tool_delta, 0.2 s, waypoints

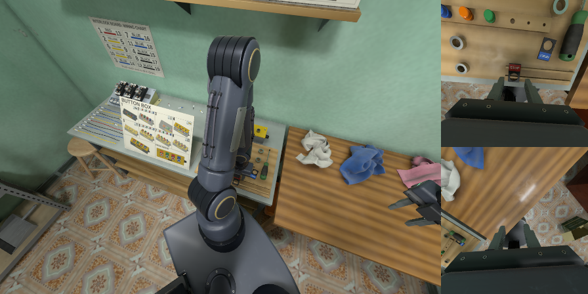R 535 496 103, 0 100 0, 44 0 -90, 39. L 80 703 319, 1 100 0, 94 -1 -34, 44. Base. Head 60 55. Camera 1557, 0 82 57, 100 0 0

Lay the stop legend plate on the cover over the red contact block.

R500499500 L500499511500500501500 B500500500
